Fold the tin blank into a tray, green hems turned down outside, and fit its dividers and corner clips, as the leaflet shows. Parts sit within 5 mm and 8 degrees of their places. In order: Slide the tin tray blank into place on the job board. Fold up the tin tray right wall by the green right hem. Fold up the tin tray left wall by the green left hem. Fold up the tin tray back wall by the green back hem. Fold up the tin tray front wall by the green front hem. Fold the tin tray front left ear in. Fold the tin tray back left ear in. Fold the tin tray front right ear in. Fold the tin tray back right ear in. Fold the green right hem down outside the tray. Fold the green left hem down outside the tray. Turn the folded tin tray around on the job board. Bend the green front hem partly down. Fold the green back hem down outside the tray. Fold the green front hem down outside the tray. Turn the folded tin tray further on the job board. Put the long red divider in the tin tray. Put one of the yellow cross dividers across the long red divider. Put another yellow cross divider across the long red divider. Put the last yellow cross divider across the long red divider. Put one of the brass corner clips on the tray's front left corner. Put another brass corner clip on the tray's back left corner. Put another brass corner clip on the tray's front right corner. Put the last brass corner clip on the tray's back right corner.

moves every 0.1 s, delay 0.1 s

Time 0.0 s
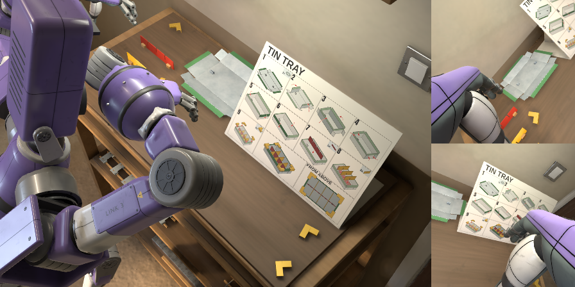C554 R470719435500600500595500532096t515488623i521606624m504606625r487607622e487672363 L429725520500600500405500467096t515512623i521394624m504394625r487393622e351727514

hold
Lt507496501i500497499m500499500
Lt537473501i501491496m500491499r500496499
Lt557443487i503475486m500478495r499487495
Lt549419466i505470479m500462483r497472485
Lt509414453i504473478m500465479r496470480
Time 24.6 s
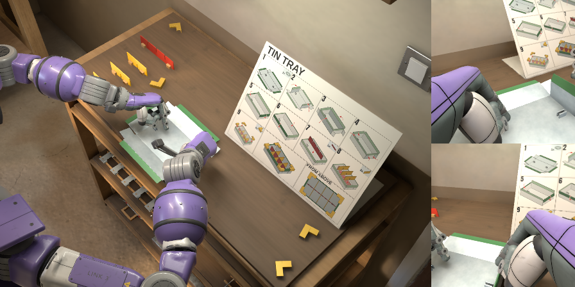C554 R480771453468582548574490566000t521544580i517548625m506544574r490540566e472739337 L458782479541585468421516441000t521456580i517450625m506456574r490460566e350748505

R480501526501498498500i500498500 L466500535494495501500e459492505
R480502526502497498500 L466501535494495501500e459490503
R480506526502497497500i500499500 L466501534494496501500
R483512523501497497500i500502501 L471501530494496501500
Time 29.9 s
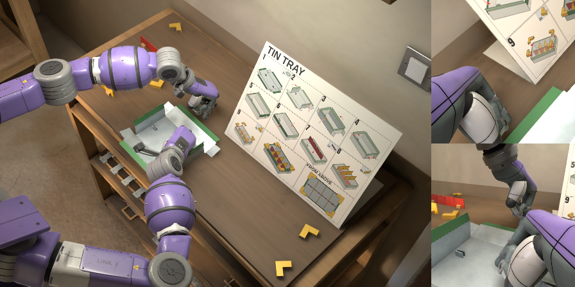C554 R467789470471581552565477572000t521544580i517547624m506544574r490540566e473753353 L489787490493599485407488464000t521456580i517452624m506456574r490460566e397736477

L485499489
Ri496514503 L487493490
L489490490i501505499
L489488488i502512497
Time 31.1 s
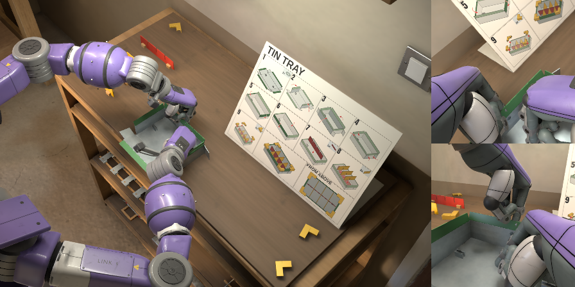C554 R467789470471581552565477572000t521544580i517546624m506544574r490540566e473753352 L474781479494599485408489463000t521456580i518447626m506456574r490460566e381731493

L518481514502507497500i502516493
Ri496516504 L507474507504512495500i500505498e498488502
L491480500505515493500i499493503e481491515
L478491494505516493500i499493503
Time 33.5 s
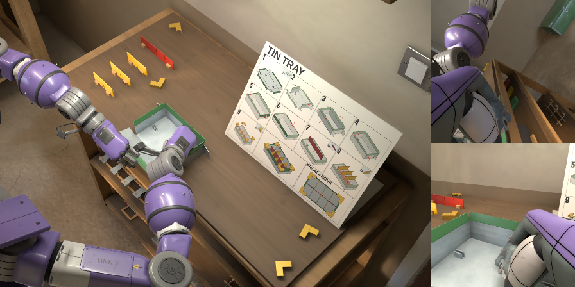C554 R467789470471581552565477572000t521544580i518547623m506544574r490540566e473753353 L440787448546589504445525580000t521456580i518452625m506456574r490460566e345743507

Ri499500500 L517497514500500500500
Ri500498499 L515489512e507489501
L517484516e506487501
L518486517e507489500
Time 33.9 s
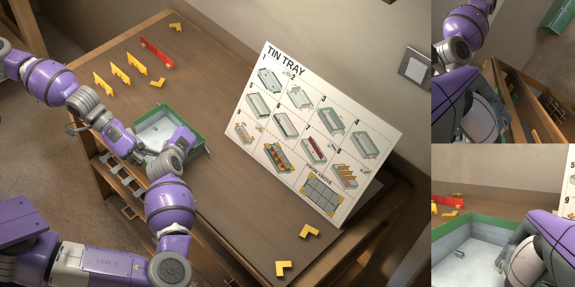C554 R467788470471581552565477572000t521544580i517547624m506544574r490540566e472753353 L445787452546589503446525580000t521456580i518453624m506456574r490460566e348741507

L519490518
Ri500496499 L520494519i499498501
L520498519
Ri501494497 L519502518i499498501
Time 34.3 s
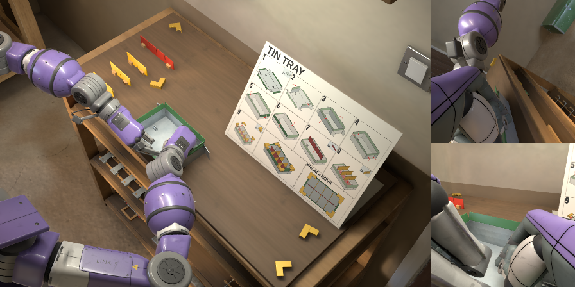C554 R467789470472581552565477572000t521544580i518546624m506544574r490540566e472753353 L451780457547588504446525580000t521455580i518453624m506456574r490460566e351737507

Ri501496498 L514502513i498498500
Li498497501
Ri501493497 L500498503i498499500
Ri501493497 L488494493
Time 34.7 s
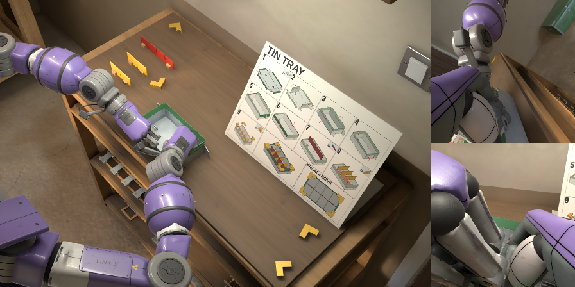C554 R467789470472581552565477572000t521544580i518545623m506544574r490540566e472753353 L454780459545589502446525580000t521456580i518454624m506456574r490460566e353738506

L487495489i499499500
Ri500496498 L493498493
Ri499499499 Li500499500
hold
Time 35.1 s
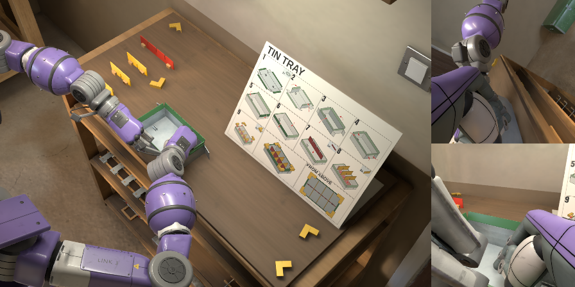C554 R467789470471581552566477572000t521544580i519540621m506544574r490540566e473753353 L449778456546589504445525580000t521456580i517452624m506456574r490460566e350736507

hold
L501501501
L500501502498498501500e497498501
L497501506494492502500e492497502
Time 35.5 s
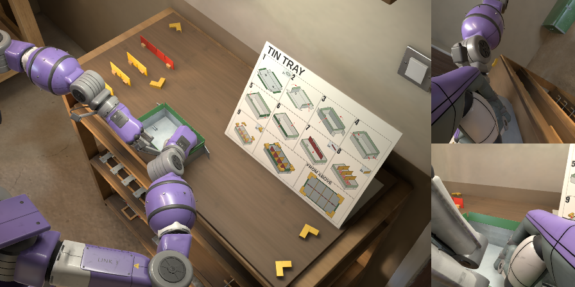C554 R467789470471581551566478572000t521544580i519540621m506544574r490540566e473753353 L449778456546589504445525580000t521456580i517452624m506456574r490460566e350736507

Ri500499500 L495501510491487503500
L494502511491485503500
Ri500498499 L494501511491484503500
L494501510490484504500
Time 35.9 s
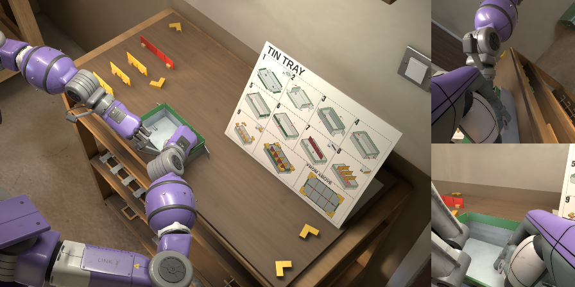C554 R467789470471581551566478572000t521544580i519540621m506544574r490540566e473753353 L447779459543590502432531566000t521456580i517452624m506456574r490460566e345736508

Ri500499499 L494501511490485504500
L494502511490485504500
L494501511490485503500
L494501510491485503500
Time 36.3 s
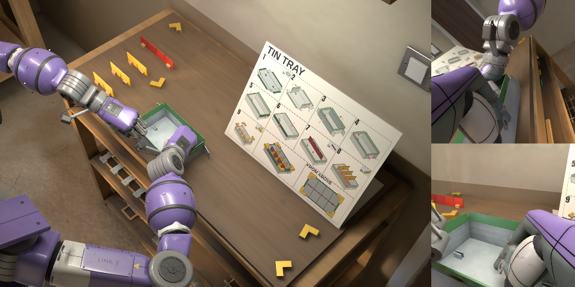C554 R467789471471581551566478572000t521544580i519540621m506544574r490540566e473753353 L443779464538593497417535543000t521456580i517452624m506456574r490460566e339739509

Ri500498500 L494501511491485504500
Ri500497499 L494502511490485504500
L493502511490485503500
L494502510491485503500
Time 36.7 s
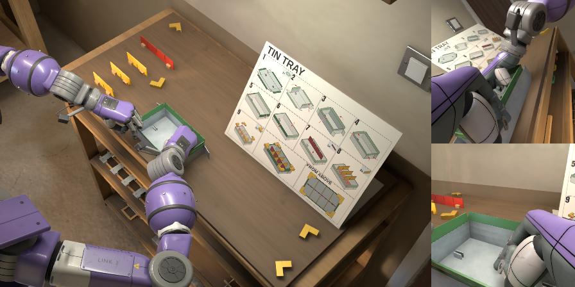C554 R467789470471581551566478572000t521544580i519540621m506544574r490540566e473753353 L440779468534594492408535518000t521456580i517452624m506456574r490460566e334743508

Ri500498499 L494501511491485504500e492501499
L494501510491485504500e492499500
Ri500499499 L494501510490485503500
L493502511490485504500
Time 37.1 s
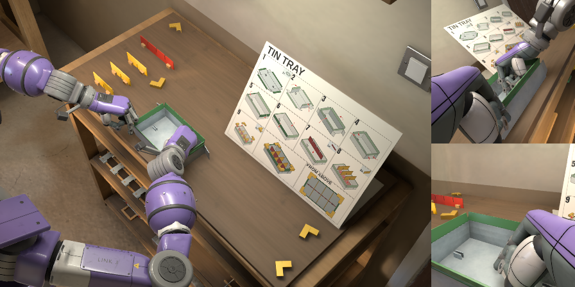C554 R467789471471581551566478572000t521544580i519540621m506544574r490540566e473753353 L437779472532594486405531492000t521456580i517452624m506456574r490460566e330744508

L493501511491485504500
L494501510491485503500
L494502511490485503500
Ri500497499 L493502511490485504500
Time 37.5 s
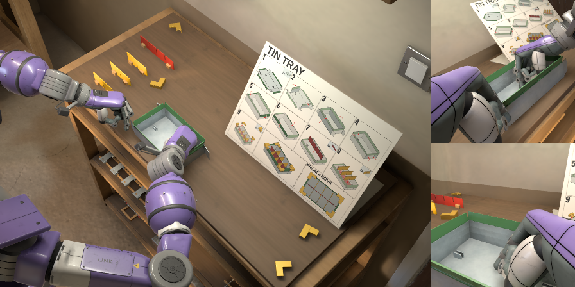C554 R467789471471581551566478572000t521544580i519540621m506544574r490540566e473753353 L433779476531593480409523466000t521456580i517452624m506456574r490460566e326745507

L497505510492487504500
L505514508495491503500
Ri501497499 L514518507497495501500
L521512508
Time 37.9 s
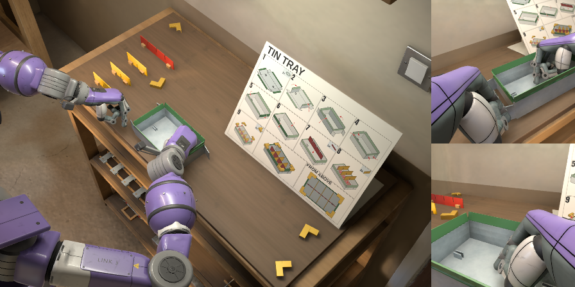C554 R467789471471581551566478572000t521544580i519540621m506544574r490540566e473753353 L432782480531592475416514447000t521456580i517452624m506456574r490460566e326747507

L523504507
Ri500497499 L522501503i499494503e520499501
L518501500i499494503
L513500499i499493503
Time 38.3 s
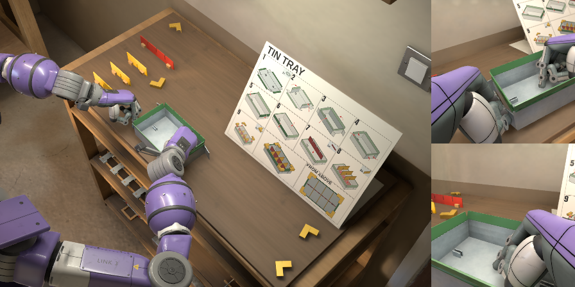C554 R468789470471581551566478572000t521544580i520539621m506544574r490540566e473753353 L440785482531591474417513445000t521456580i518458622m506456574r490460566e333749507

Ri498499499 L508500504
L502499519i498491503
Ri498499499 L501499534i498491503
Ri500498498 L510500539i500498501
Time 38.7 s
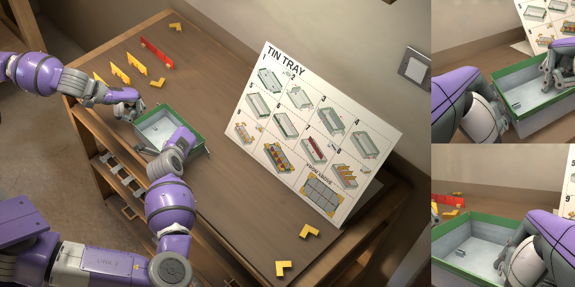C554 R467789470470581551565478572000t521542581i518541622m506544574r490540566e473753353 L442784486531591474417513446000t521456580i517452624m506456574r490460566e334748507

L521500536i500501500
Ri497504501 L529501531i500503499
Ri496505502 L531501522i500502499e528496499
Ri496504502 L528502506e526497498
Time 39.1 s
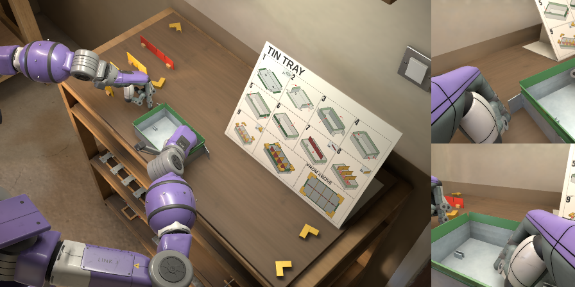C554 R467789471471581551566478572000t521544580i519540620m506544574r490540566e473753353 L449784501531591474417513446000t521456580i517451625m506456574r490460566e339747507

Ri497503502 L519503492e518502497
L505502483i500502500
Ri497503501 L496501480
L497501482
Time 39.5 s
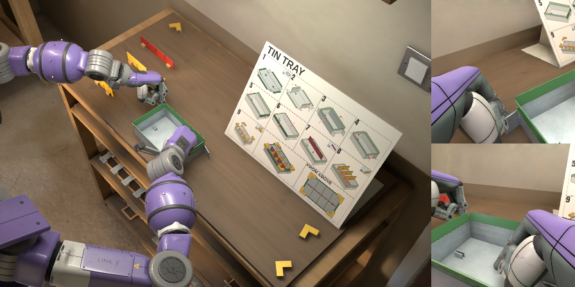C554 R467789470471581551565478572000t521544580i519540621m506544574r490540566e473753353 L457784499532591474417513446000t521456580i517451625m506456574r490460566e346747506

L501502483i501506498
L503502487
L503502491i501507498
Li502510497
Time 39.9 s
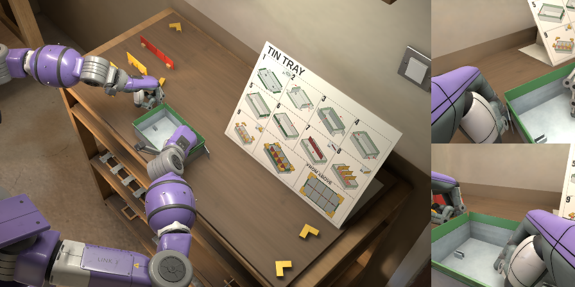C554 R467789471471581551565478572000t521544580i519540621m506544574r490540566e473753353 L455784495532592476418514445000t521456580i516446626m506456574r490460566e345747506

Li502510497
Li501508497
Li502509497
L503502491i502510497
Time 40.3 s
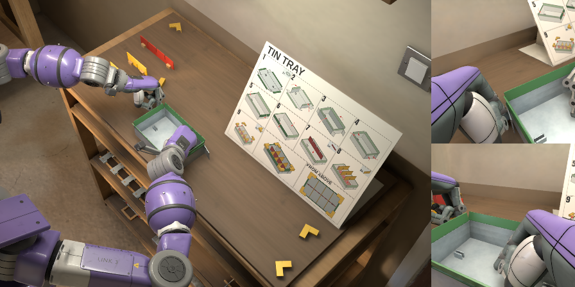C554 R467789471471581551566478572000t521544580i519540621m506544574r490540566e473753353 L455784495532592476418514445000t521456580i516447626m506456574r490460566e345747506

Ri497503501
R499523496 L499500495i501505498
R499520496 L491496503i501504498
R499510496495501500500i498502501 L486489509
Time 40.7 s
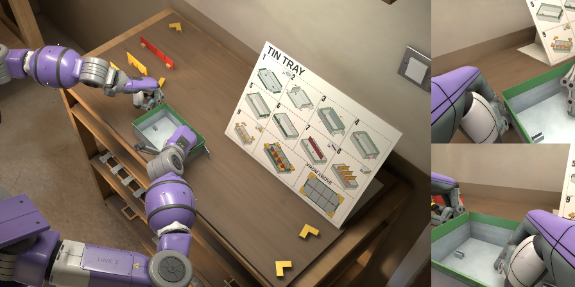C554 R467789470471581551566478572000t521544580i519540621m506544574r490540566e473753353 L454784494532591475417514445000t521456580i518455624m506456574r490460566e345748506

R500490497493503499500 L490481509i499497501
R501469498493504499500e506478507 L497476503500501499500i499495502
R500451497495504499500i499501501e507471507 L501475498i499495502
R501455487494504499500i499504502e506470496 L505478491500501498500
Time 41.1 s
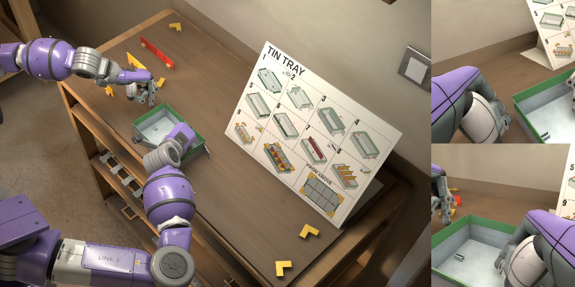C554 R467783469473585546568483571000t521544580i518543622m506544574r490540566e474748355 L451777497532591474417514446000t521456580i518455623m506456574r490460566e340744508

R503475470494503499500i499504502 L514489478500501498500
R505490456494503499500 L522496467501501498500e526502496
R505498449495504499500 L524500462501501498500e528502495
R504500449495504499500 L523501463501501498500
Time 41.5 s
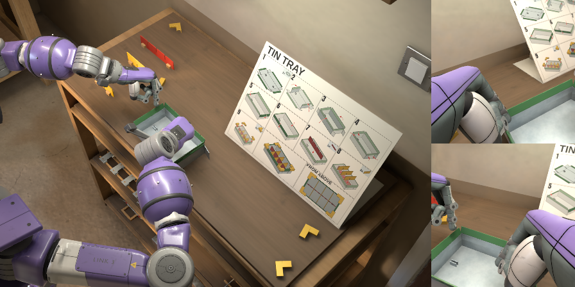C554 R468770457477589540572488569000t521544580i517548624m506544574r490540566e475739347 L456771488534590474417517447000t521456580i517453624m506456574r490460566e346743507

R504501450494503499500 L523502464500501498500
R504505457494503499500 L520509469500501497500
R503513472495503499500 L513525480501501497500
R501520488496502499500 L505538491501501498500
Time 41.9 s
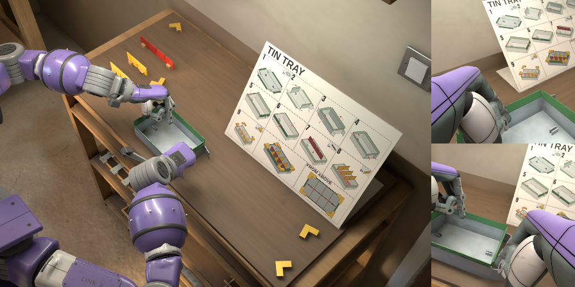C554 R470771436481592534575491565000t521544580i517548624m506544574r490540566e470735328 L466772473537589474416520449000t521456580i517452624m506456574r490460566e359746503

R500522500497501500500 L501541498500501498500e495522495
R502522505 L500538500500501498500e494519496
R504521509 L500532501e495517495
R505517513 L499523500i500498501e497512496
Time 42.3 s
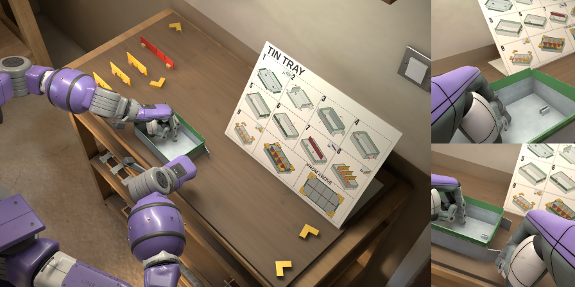C554 R471780434482593531577494564000t521544580i517548624m506544574r490540566e469737328 L467788470539588475416523450000t521456580i517453624m506456574r490460566e358755501

R508509518 L498523499i499497501
R510504521
R506500520 Li499499500
R503500517 Li499498501
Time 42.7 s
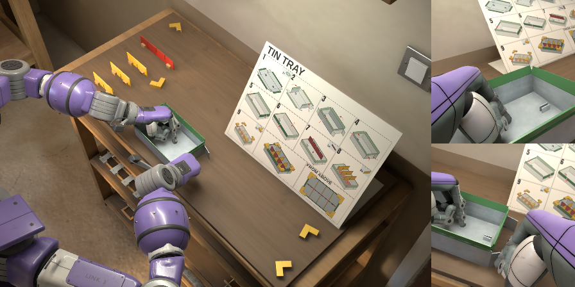C554 R473784440482593531577494564000t521544580i518544623m506544574r490540566e472740334 L467788471542587475417526451000t521456580i518454624m506456574r490460566e357757500

R501500513 Li499497501
R507500507500500500500i499507502 L499524499
R522499498i499507502
R536499496i499506502
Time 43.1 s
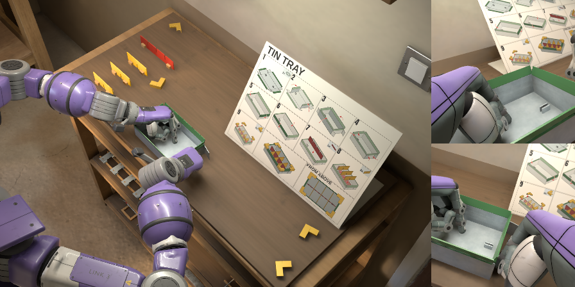C554 R475784444482594530577494564000t521544580i518546624m506544574r490540566e473741338 L468788471542587475417526451000t521456580i518454624m506456574r490460566e357757500

R540499504i499503501
R538500516i500501500e505497516 Li499496501
R536501524e506499524
R528501527i500499500e506500529 Li499495502
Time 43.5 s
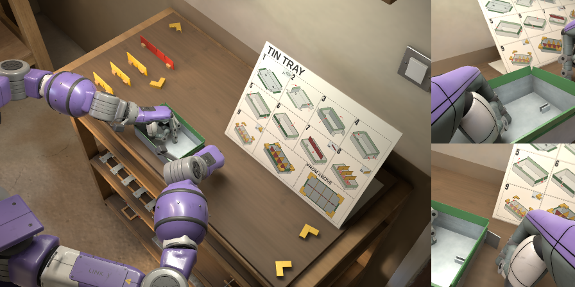C554 R490784446482594530577494564000t521544580i517549625m506544574r490540566e473740340 L468788471543587475417527451000t521456580i518454624m506456574r490460566e357757500

R510503526 Li499493502
R494503520 Li499494502
R485502508 Li499496501
R481502499 Li499498500
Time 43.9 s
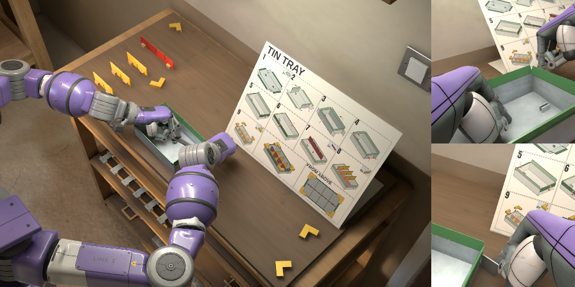C554 R495784456482594530577494564000t521544580i517548625m506544574r490540566e475741351 L467789470542587475417526451000t521456580i518454624m506456574r490460566e357757501

R482502499
R485502503i501496499
R490502504
R493502503i501494498
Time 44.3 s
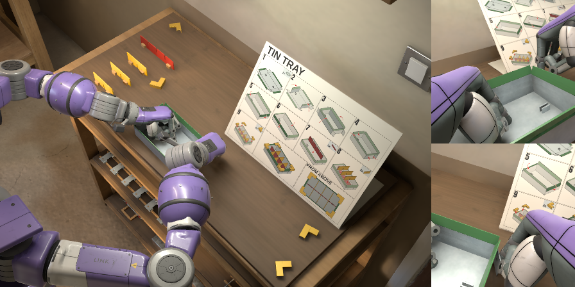C554 R489784455483594531577493563000t521544580i516554626m506544574r490540566e475741350 L468789471542587475417526451000t521457581i518456623m506456574r490460566e357757501

R495502503i501493498 Li499496501
R498501499i501491498 Li499495502
R504499488i502490497
R509497483i502490497 Li499494502
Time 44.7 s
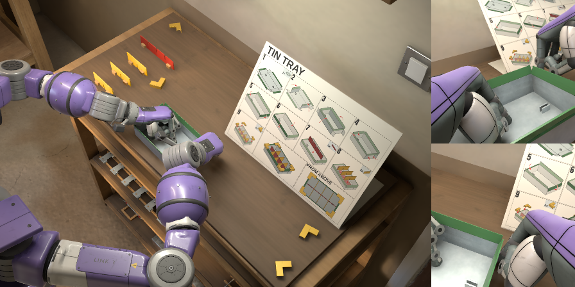C554 R487784455483594531577493563000t521544580i516554626m506544574r490540566e475741349 L468789471542587475417526451000t521457581i518456623m506456574r490460566e357757501

R509498488 Li498493502
Ri500501500 L499523500i498492502
Ri499502501
Li498492502
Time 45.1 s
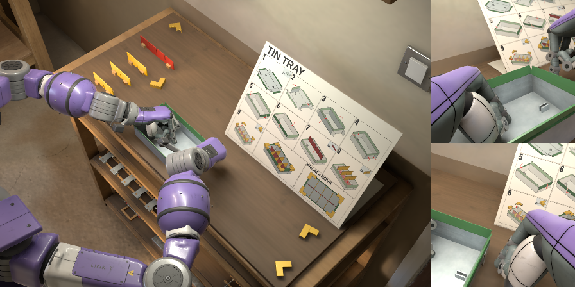C554 R489782450483594531577493564000t521544580i518545624m506544574r490540566e474740344 L467789470542587475417526451000t521456580i518454624m506456574r490460566e357757501

Li498491502
hold
R503503502i500502501
R504504503
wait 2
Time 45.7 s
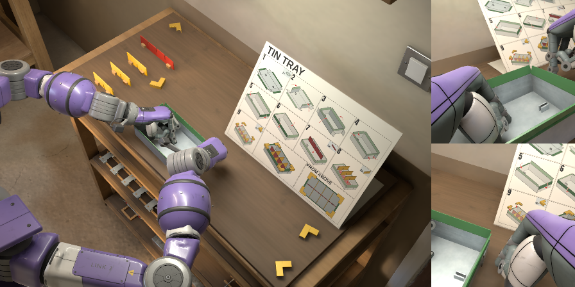C554 R490783450483594531577494564000t521544580i518547624m506544574r490540566e474740345 L467789470542587475417526451000t521456580i518454624m506456574r490460566e357757501

hold
R500480501505501502500 Li498490503
R496463502510502504500
R484473506511502504500
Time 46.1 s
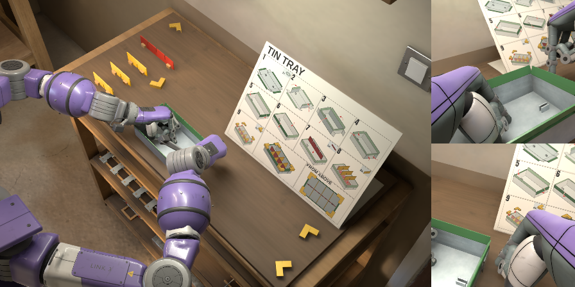C554 R489777451481592536578492562000t521544580i518548625m506544574r490540566e474739344 L467788470542587475417526451000t521456580i517454624m506456574r490460566e357757501

R473492511510502504500
R481505508506501503500
R495508503 Li498490503
R504509499
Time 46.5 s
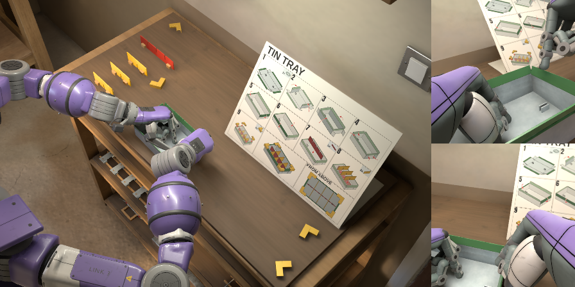C554 R481773454478586547579488559000t521544580i518548625m506544574r490540566e474740341 L467788470543587475417526451000t521456580i517453624m506456574r490460566e357757501

R507511496
R512513490
R517515485 Li497490503
R517522485e496499486
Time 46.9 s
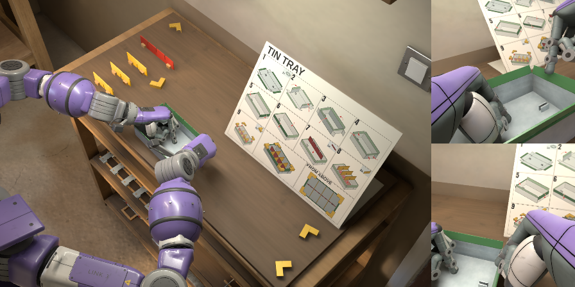C554 R482775451478585548579487560000t521544580i518547624m506544574r490540566e473741339 L467788470543587475417526451000t521456580i517452625m506456574r490460566e357757501

R516526486i499501500
R511515491 Li498492502
R501498501i498503501 Li498493502
R497482508i499500500 Li497490503
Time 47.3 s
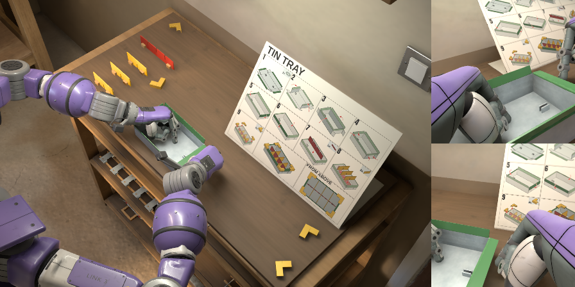C554 R487780447478586547579488559000t521544580i517548624m506544574r490540566e472741334 L467788470543587475417526451000t521456580i517453624m506456574r490460566e357757501

R495484509
R497501507 Li498491503
R501518503
R502525501i500501500
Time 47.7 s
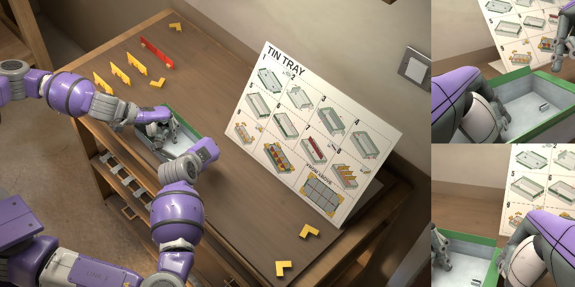C554 R484777449478586546579488560000t521544580i517547624m506544574r490540566e472740337 L467788470543587475417526451000t521456580i517453624m506456574r490460566e357757501

R501525501i500499500 Li498492502
R499529502 Li498491502
R498529503 Li498491502
R502519499i499505502
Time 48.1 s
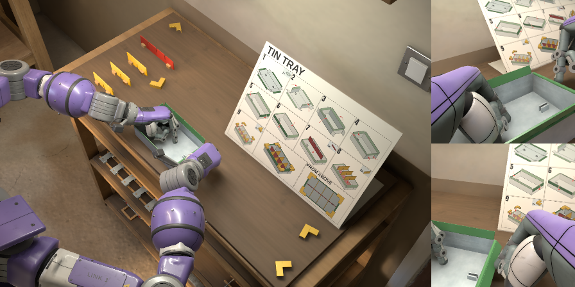C554 R485783449479586547580487559000t521544580i518544623m506544574r490540566e472743336 L467788470543587475417527451000t521456580i517452624m506456574r490460566e357757500

R511496492i499504501 L500520500499499504500
R510485491500499500500 L499501500497496505500i498491503
R505480497500498499500i500501500 L499479501495493505500i498493503
R499478504500498498500 L499458504495492502500e506478505
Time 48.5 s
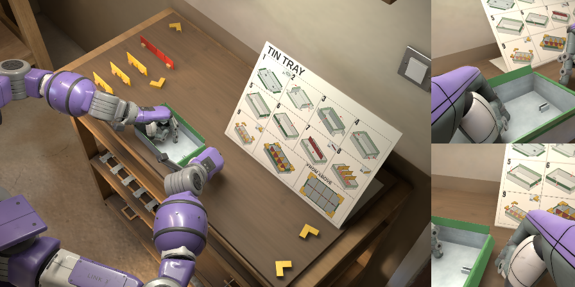C554 R487782447478586546579488560000t521544580i517546624m506544574r490540566e471742335 L467787470540588474418522447000t521456580i516446626m506456574r490460566e358757501

R491480509500497497500 L494453507495492501500i500503499e502474507
R479487522500496497500i500502501 L486469515495493501500i501507498
R470497535499495497500e508504533 L479490523496494501500i501506498
R467500541499495496500e508504540 L476500528497495501500
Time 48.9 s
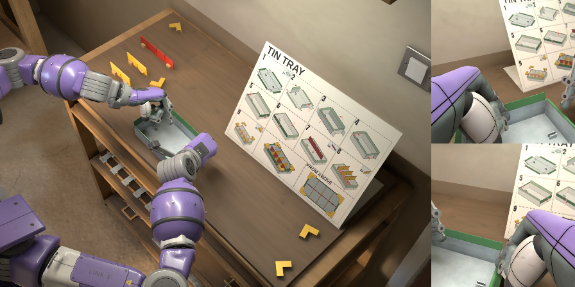C554 R481775454479587545575485564000t521544580i518546624m506544574r490540566e473740338 L463771475542586472424516437000t521456580i517449625m506456574r490460566e357748503

R466502540500495496500 L476501527497495501500i501503499
R472512531500495496500 L481501522497496501500i501503499
R479524523500495496500 L486501516498497501500
R490533512500496497500 L492503509499498501500
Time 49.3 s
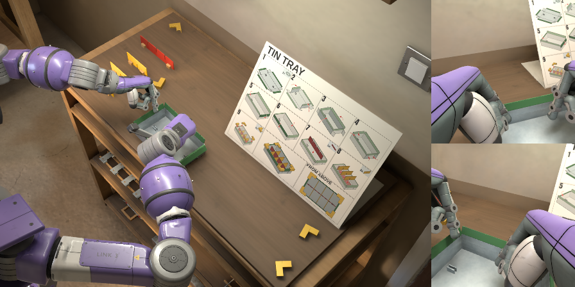C554 R468778469481588543569481570000t521544580i518548625m506544574r490540566e475744355 L454772486543586471429513431000t521456580i518453624m506456574r490460566e345748506

R496538504500496498500 L496505504
R500533500 L498508503
R500526499500499499500 L496511505
R499525498i499502501 L490514512
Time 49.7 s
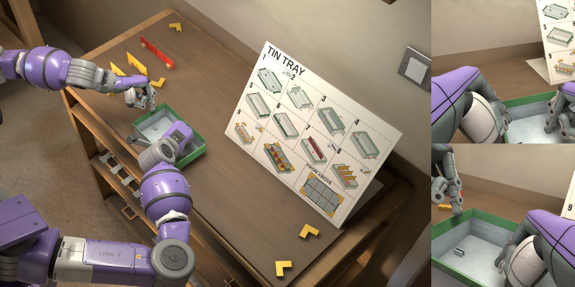C554 R467788472482588544564477573000t521544580i518546624m506544574r490540566e474750358 L452774488543586472430512430000t521456580i518454624m506456574r490460566e342748507

Ri499503501 L487516518
R500525499496501502500 L488522517i499499501e482502500
L489526516e485502500
Ri499503501 L494515511i499499501
